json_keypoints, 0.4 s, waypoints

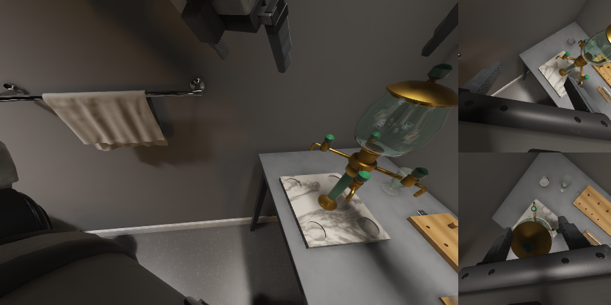R 532 -186 467, 40 -6 -92, -14 -99 0, 78. L 392 127 456, 68 -20 -71, -29 -96 -1, 110. Base. Head 25 43. Camera 115 35 510, 66 31 -68, 42 -91 0
{"right": {"points": [484.4, -178.9, 576.5, 538.7, -137.3, 466.4, 525.1, -234.7, 466.8]}, "left": {"points": [310.6, 151.5, 541.5, 372.7, 65.0, 456.1, 410.7, 189.3, 456.8]}, "base": [0.0, 0.0, 0.000], "head": [0.435, 0.749]}

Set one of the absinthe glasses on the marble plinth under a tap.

{"right": {"points": [544.7, -280.1, 464.7, 610.9, -236.6, 362.1, 602.4, -334.5, 362.2]}, "left": {"points": [310.3, 151.7, 541.6, 372.4, 65.2, 456.2, 410.4, 189.6, 456.9]}}
